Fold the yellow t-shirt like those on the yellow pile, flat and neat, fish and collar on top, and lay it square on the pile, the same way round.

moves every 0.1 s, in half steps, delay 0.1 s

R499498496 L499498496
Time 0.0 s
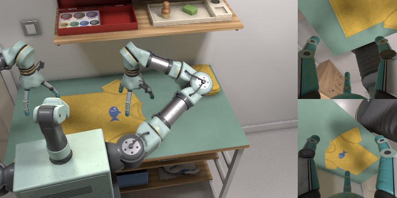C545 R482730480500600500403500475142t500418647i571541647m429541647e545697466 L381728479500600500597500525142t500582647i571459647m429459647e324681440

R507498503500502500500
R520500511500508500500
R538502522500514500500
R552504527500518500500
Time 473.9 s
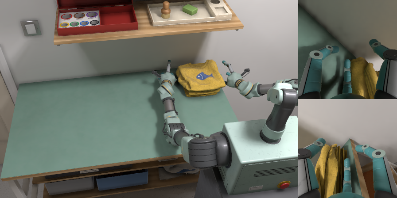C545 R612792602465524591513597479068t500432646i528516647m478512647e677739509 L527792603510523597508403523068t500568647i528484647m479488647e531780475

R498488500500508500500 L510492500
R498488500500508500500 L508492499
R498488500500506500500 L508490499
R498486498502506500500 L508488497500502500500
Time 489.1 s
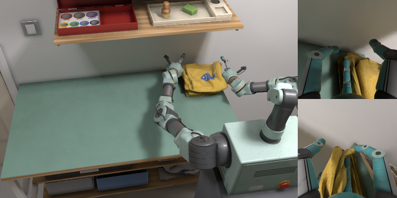C545 R607784603479521596509598481067t500432646i528516647m479509645e670738510 L542782608526533591544412519066t500568647i528484647m482487646e519763484

Rm486502503
Rm494508503
Rm504513503
Rm509510501
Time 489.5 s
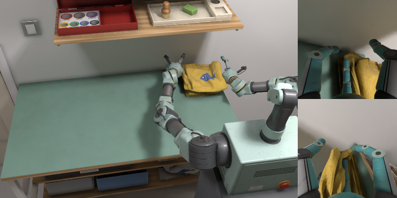C545 R607784603479520596509598481072t500432646i528516647m470509648e671737510 L542782608526533591544412519066t500568647i528484647m482487646e519763484

Rm513507499
Rm514503496 L501500496
Rm511497495 L501504496
Rm501494497 L499510494
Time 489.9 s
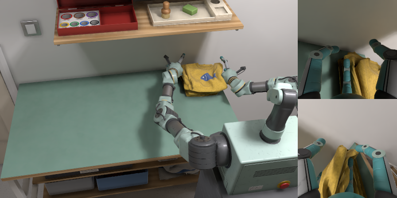C545 R607784602479521595509598481067t500432646i528516647m486519646e670738510 L541782608526533591544412519066t500568647i528484647m482488646e519763484

Rm491491500 L499514494
Rm483495502 L497516494500502500500
Rm480497503 L497520494
Rm479499504 L495522495
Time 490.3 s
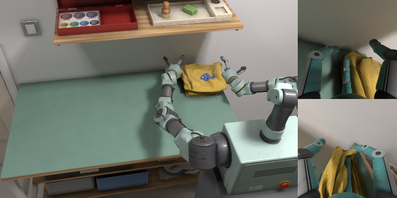C545 R607784603479521596509598481066t500432646i528516647m480509645e670738510 L540785608526533591544412519066t500568647i528484647m483487646e519763483

Rm484502503 L493522493
Rm492507503 L488520492
Rm504512502 L484514493
Rm510509500 L482508491
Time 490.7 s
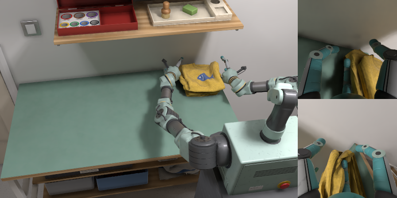C545 R607784603479520596509598481073t500432646i528516647m468510649e670737510 L539789607527533590544412519065t500568647i528484647m482489646e520764484

L478500492
Rm505503499 L476496490
Rm504503500 L476494490
L480494491
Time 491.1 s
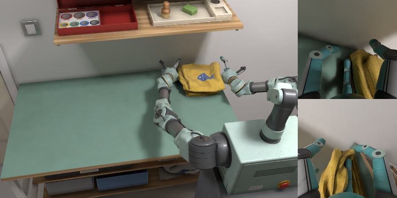C545 R607784603479521595509598481070t500432646i528516647m478518648e670738510 L535790607527533590544412519067t500568647i528484647m479488646e519764483

L482496491
R502496498
hold
hold
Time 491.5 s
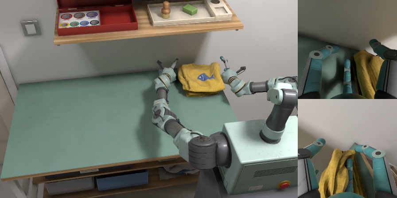C545 R607784602479521596509598481070t500432646i528516647m480520648e670738510 L532790607527533591544412519067t500568647i528484647m479488646e517764483

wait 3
L504492491
L504492489
hold
hold
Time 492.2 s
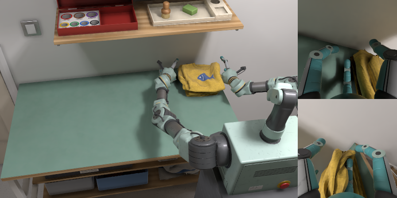C545 R607784602479521596509598481070t500432646i528516647m480520648e670738510 L532790606527533591544412519067t500568647i528484647m479488646e516764482

hold
L499486492
L494478491502500500500
L490466490
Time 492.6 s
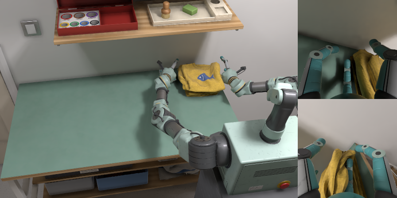C545 R607784602479521596509598481070t500432646i528516647m480520648e670738510 L532790606527533590544412519067t500568647i528484647m479488646e516764482

L490462488
L489456486
L491452485502502500500
L491448483
